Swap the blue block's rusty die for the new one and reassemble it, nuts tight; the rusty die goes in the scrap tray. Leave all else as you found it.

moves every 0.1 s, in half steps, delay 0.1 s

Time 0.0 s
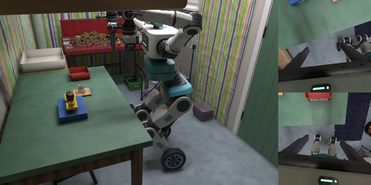C527 R460602603500600500482500598128e465548677 L490600503500600500482500598128e564545511

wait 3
L504502499502500502500
L507504497504500503500
L509506495505500505500
L509506495507500505500
L509508497507500505500
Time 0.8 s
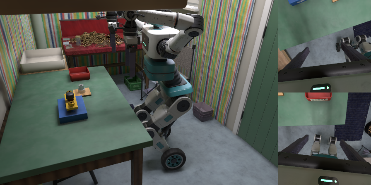C527 R460602603500600500482500598128e465548677 L492601502496600504482496598128e567549510

L509512497509500507500
L510514500511502510500
L510516502511502510500
L505516505513504508500
L501518508515506510500
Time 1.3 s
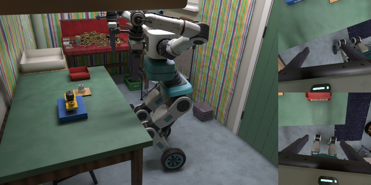C527 R460602603500600500482500598128e465548677 L494604502489599513484486598128e574558506

L498522512514508512500e515552480
L495522517514510512500e510558477
L488522522514512512500e501556478
L484520528514514512500e495556479
L479518533512518512500e489556480
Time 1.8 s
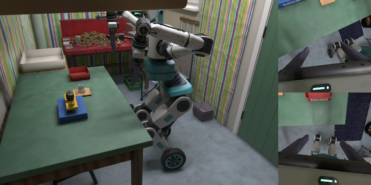C527 R460602603500600500482500598128e465548677 L492610507479594528496470595128e576574500

L474514538512522514500e479558479
L471510544512524514500e475554480
L468504550508526513500e467548481
L465500555506528515500e458544481
L462496559504530515500e452536484
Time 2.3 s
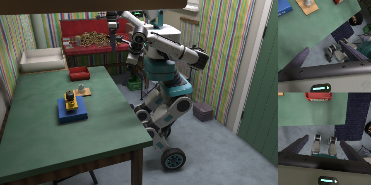C527 R460602603500600500482500598128e465548677 L484613519475587542522462590128e568588495

L464490561502530514500e448524486
L468486564498532514500
L470482564496532516500e442510493
Re500496500 L474480565494532513500e442498495
Re502498500 L480478562490532513500e444486497
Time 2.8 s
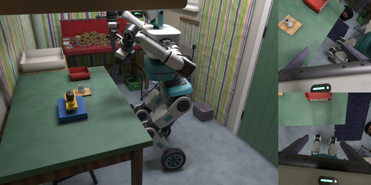C527 R460602603500600500482500598128e465547677 L475609538478585549554469578128e552592492

L484474562486532512500e441476503
L491478555483528507500e449468504
L501484545483522503500e461464506
L508488538484518501500e470462508
L513492530482514497500e474462508
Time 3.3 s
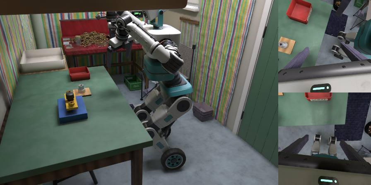C527 R460602603500600500482500598128e465547677 L473604551484590541573483566128e539583493

L517494521481510495500e478458511
L522498512481506493500e486458512
L525500506481502493500e494460511
L524498502481500491500e494462511
L523498497481498491500e496462512
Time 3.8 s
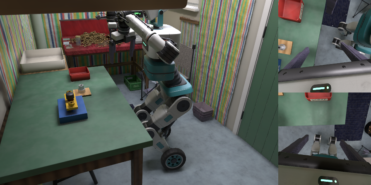C527 R460602603500600500482500598128e465547677 L479603555492597522576492564128e535572496

L521498493483498493500e502464512
L522498491485498494500e504470511
L520498491485496494500e504472511
L518498491487496494500e504474511
L516498490488496496500e507478509
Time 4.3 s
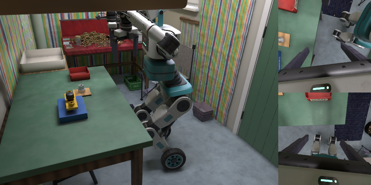C527 R460602603500600500482500598128e465547677 L484603553497600508574497567128e536563499

L513498492490496496500e505480509
L509498493492496497500e503484507
L507498495494498499500e503490505
L505498497496498499500e504494503
hold
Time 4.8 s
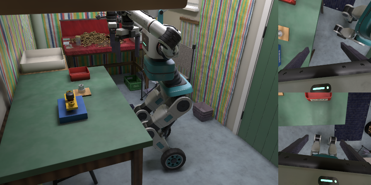C527 R460602603500600500482500598128e465547677 L487602551500600500572500569128e537560501

hold
hold
B500500502
B500500506
B500500513
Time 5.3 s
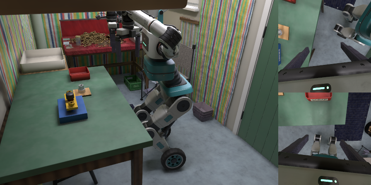C527 R461602603500600500481500598128e465547677 L488602551500600500571500570128e538559501

B500500520
B500500527
B500500533
R500500498 L502500498 B500500540
B500500546
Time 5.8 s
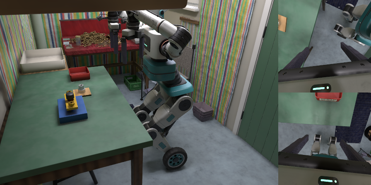C527 R464602593500600500471500596128e460547667 L497602544500600500563500578128e553560500

B500500551
B500500556
B500500562
B500500566
B500500570
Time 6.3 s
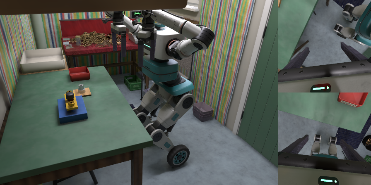C527 R475602575500600500450500587128e455547646 L518602535500600500544500590128e582560505

B500500573
B500500576
R502500500 B500500579
B500500581
L502500500 B500500582
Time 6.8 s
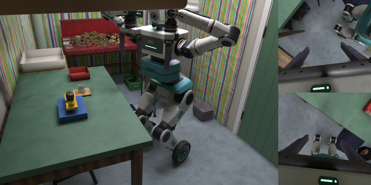C527 R495602555500600500427500568128e455547617 L548602530500600500515500599128e618560520

B500500582
B500500582
B500500582
B500500581
B500500579
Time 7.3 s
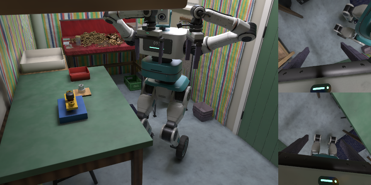C527 R522602542500600500409500542128e464547588 L580602535500600500484500599128e650560547

B500500577
B500500575
B500500571
B500500567
L498500500 B500500563
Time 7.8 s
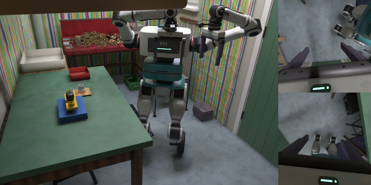C527 R548602538500600500401500515128e479547566 L606602547500600500457500590128e669560579

B500500558
B500500553
B500500548
B500500542
B500500535
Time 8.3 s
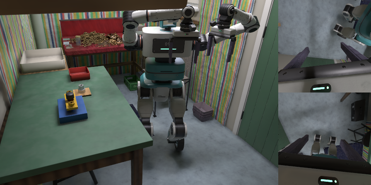C527 R566602540500600500400500495128e493547554 L621602560500600500440500580128e677560603

B500500529
R498500498 B500500523
L500500498 B500500516
R498500500 L498500498 B500500509
B501500502
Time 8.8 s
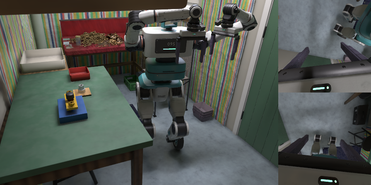C527 R573602541500600500401500487128e499547549 L626602566500600500434500575128e679560613

B507500499
B515500498
B525500497
B534500495
B541500495
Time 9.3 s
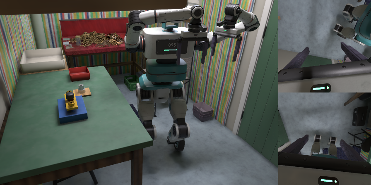C527 R573602531500600500401500488128e500547540 L627602555500600500435500576128e680560602

B548500494
B554499493
B559499492
B563500492
B566500492
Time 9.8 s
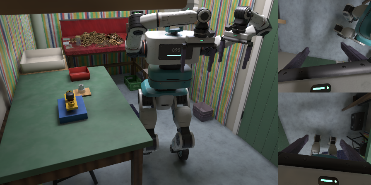C527 R574602500500600500400500491128e501547511 L628602522500600500437500577128e683560568

B568499492
B568499491
B567500491
B565500492
B562499492
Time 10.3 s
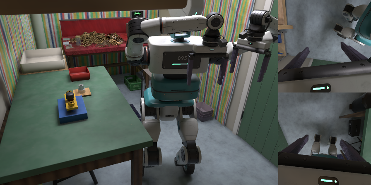C527 R574602462500600500400500494128e501547475 L629602482500600500439500579128e685559526

B558499492
B552500493
B546500495
B538500495
B530500496
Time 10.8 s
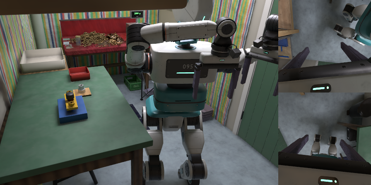C527 R573603433500600500400500496128e501547449 L628602453500600500441500581128e685559495

B522500497
B514500499
B505500499
B501500495
B501500488
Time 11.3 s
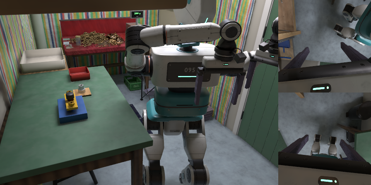C527 R572602427500600500400500497128e500547443 L628602446500600500442500581128e685559487

B503500480
B504500472
R498500500 B505500464
L498500500 B506500457
L498500498500502500500 B507499451
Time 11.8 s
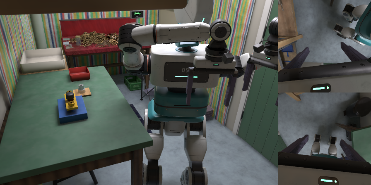C527 R561602424500600500400500509128e491547448 L619602436500600500452500588128e681559470

B508499445
B509500439
B509500434
B509499430
R498500500 B510499426
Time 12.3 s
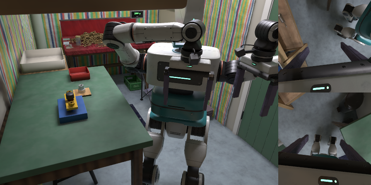C527 R538602421500600500405500533128e476547462 L596602419500600500475500597128e665559438

B511499423
B511499421
L498500500 B511499419
B511500418
B511500419
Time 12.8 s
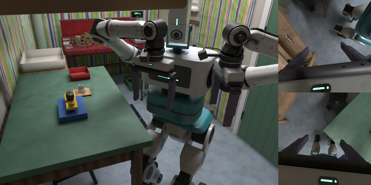C527 R508602426500600500420500560128e461547483 L563602406500600500506500600128e634559403

B511499420
R500500502 B511499421
B510499424
B510499427
L502500500 B510499431
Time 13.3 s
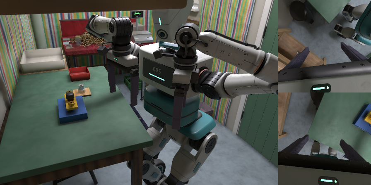C527 R482602439500600500441500581128e454547508 L529602404500600500535500594128e596559380

B509500436
B508500441
B507500447
B506499453
R500500498 B505499460
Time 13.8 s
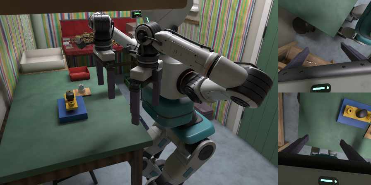C527 R466603453500600500460500592128e454547527 L504602409500600500555500584128e564559371

L502500500 B505500468
B504500475
B502500483
R502500500 L502498500 B501500491
hold
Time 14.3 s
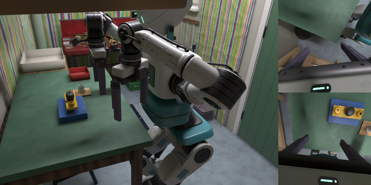C527 R461602460500600500468500595128e455547534 L495602412500600500562500579128e551559369

L500500498
hold
hold
hold
B502500493
B506500482
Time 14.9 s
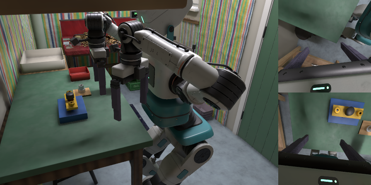C527 R461602460500600500469500595128e455547534 L495602412500600500562500579128e551560369

B508500477
B506500484
hold
hold
hold
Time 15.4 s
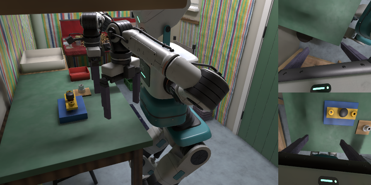C527 R456602463500600500473500596128e454547538 L488602414500600500566500575128e542560368

hold
R489500521500524500460 L483502516500500500460
R477500545500550500460 L465502531500500500460
R465498567500574500460 L446504548500500500460
R457500582500594500460e506482580 L436506559500500500460
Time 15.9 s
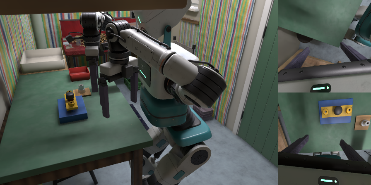C527 R453602470500600500499500600107e454546546 L483602418500600500566500575105e535555372

R453500592500604500460e512482589 L427506566500500500460
R450500600500606500460e516488590 L422506571
R448500599500604500460e519492586 L420508571
R448502599500604498460e522496580 L420508571
R448504599500604498473e525498575 L420508571
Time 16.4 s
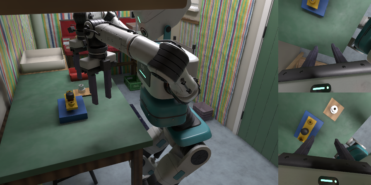C527 R439603496500600499583500556060e459543571 L462604437501600499566500575054e513546387

R448504601502604500500 L420510573
R448506599502604500500 L420510573e432496572
R450508598502604500500 L420512571e437500577
R453510592502604500500 L420514571e439510580
R457514578502600500500e510522542 L422516569e441518582
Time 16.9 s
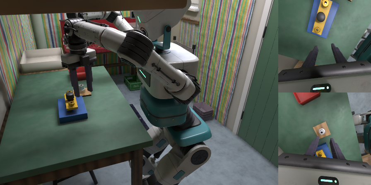C527 R425604523501600499592499460044e465545588 L440607457501600500566500575054e493545409

R469518558502584500500 L427516564e447524579
R480520539502560500500e501518522 L437518555e457526570
R491512519502532502500e498514514 L453520539e470524552
L468522523e481518531
R500500498 L484514510
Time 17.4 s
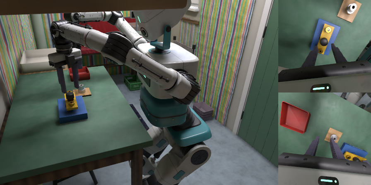C527 R419609535500600500555500416044e465549594 L424613472501600500566500575054e482552426

L495504503
hold
L500498500
hold
hold
L502512500
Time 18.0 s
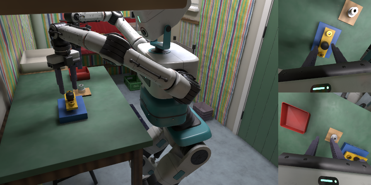C527 R419609535500600500555500417044e465549594 L423614472500600500566500575054e482552427

L502524498
L500530498
L500530500
L500524500
L500516500
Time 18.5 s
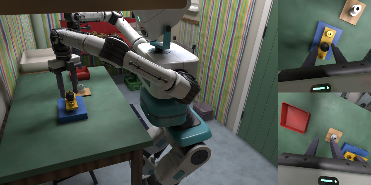C527 R419609535500600500555500417044e465549594 L423620472500600500566500575054e481555424

hold
L500502500
hold
hold
L500500500502500500470
hold
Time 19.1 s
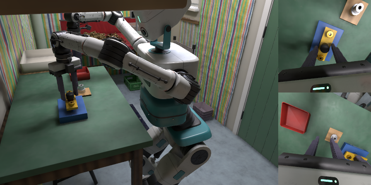C527 R419608535500600500555500417044e465549594 L423622472500600500566500575054e481555424

L500500500500500500500
hold
hold
hold
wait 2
L500490500
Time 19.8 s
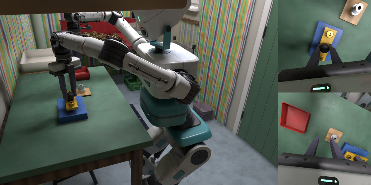C527 R419608535500600500555500417044e465549594 L423622472500600500566500575035e481555424

L500476500
L500458500e510482512
R501500496500504500500 L501442496
R499500480500524500500 L501432482
R499502457500550500500 L500430462
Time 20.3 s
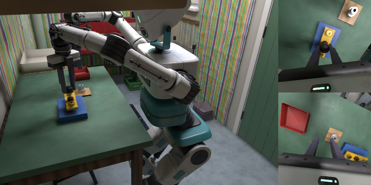C527 R419609533500600500549500413044e465548592 L423610471500600500566500575035e483551426

R498506433500576500500e479484450 L500440433
R499508417500598500500 L502454411
R499510405498606500500e477480424 L504470399e527488443
R498510398500608500500e478484418 L504480395e527492443
R498514398500608500500e486484409 L504486395e525500443
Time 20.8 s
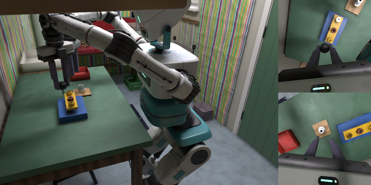C527 R418611510500600500463500407044e459543573 L424598447500600501566500575035e489548413

R497516400500608502500e492486408 L502494395e522506447
R498520409498608502500e491498418 L502500395e522508449
R500522421498606502500e495502428 L502506393e522512451
R498526445498588500500e499500443 L502512395e522516453
R499524465500562500500 L504516399e519518456
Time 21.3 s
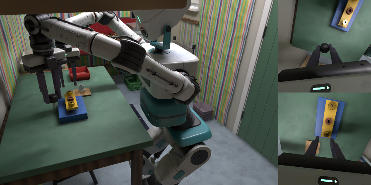C527 R418617487500600500402500478044e457542551 L425599417500600501566499575035e495551399

R500516484500534500500 L502522409e516520462
L502530421e513520468
L500532445e512516476
L501530470
L500518488
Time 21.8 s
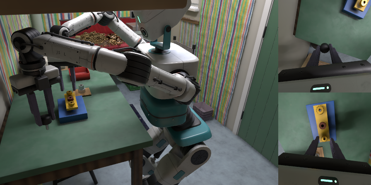C527 R418619485500600500400500493044e458542548 L425607399500600501566500575035e498556391

hold
hold
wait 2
R500516500500516500500
R500530502500528500500
R502528502500520500500
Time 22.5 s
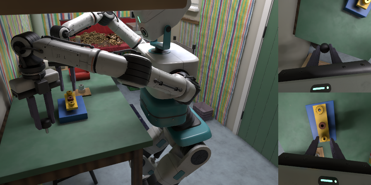C527 R418621485500600500400500501044e457542548 L425608399500600500566500575035e498556390

R502518500
R500510500
hold
hold
hold
